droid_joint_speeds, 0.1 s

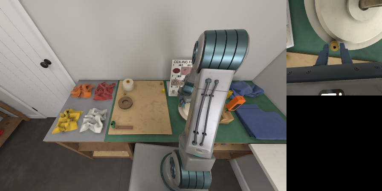R joints -5 26 -17 122 13 33 50, 473 -69 90, 0 -1 -100, -95 -32 0, 26. Torso joints 529. Base. Camera 0 158 716, 64 7 -77, 10 -99 0

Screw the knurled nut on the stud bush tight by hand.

[0.14, 0.00, 0.10, -0.02, 0.06, 0.02, -0.21, 0.76, 0.000, 0.000, 0.000, 0.00]
